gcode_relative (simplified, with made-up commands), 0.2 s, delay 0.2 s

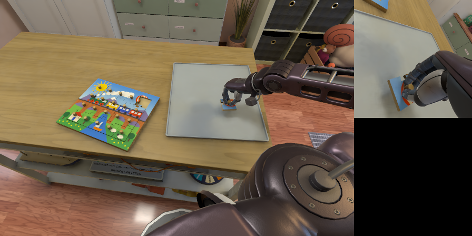R 334 -420 62, 0 0 -100, 100 6 0, 5, tips 13 30 104, 19 47 105, 5 47 105, -8 34 50, -18 34 46. Base. Head -34 55. Camera 109 -44 530, 47 -32 -82, -57 -82 0

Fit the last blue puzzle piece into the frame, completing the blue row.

G91 G1 X9.1 Y11.0 Z7.2 A0.0 B-0.1 C3.3 S0.0
